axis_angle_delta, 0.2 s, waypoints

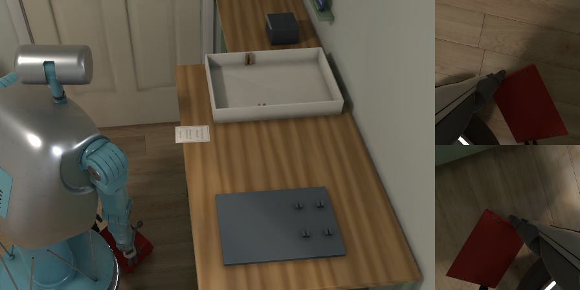R 296 -44 152, 23 82 -52, -10 -51 -85, 27, tips 56 104 75, 27 144 96, 0 149 107. L 294 53 150, 23 -82 -53, 11 -52 85, 27, tips 55 -104 74, 27 -143 96, 15 -150 105. Base. Camera -368 -1113 2049, 52 44 -73, 65 -76 1

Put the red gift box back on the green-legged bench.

right position: 0.0 0.4 0.2; rotation: 0.96 0.13 -0.24 1.3; gripper: 1.3; thumb: 0.0 0.0 0.0; index: 0.0 0.0 0.0; middle: -0.5 -0.7 0.5
left position: 0.1 -0.5 0.3; rotation: -0.99 -0.05 0.11 1.1; gripper: 1.3; thumb: 0.0 0.0 0.1; index: 0.0 0.0 0.1; middle: -1.2 0.7 0.7
base: 0.0 0.0 0.0
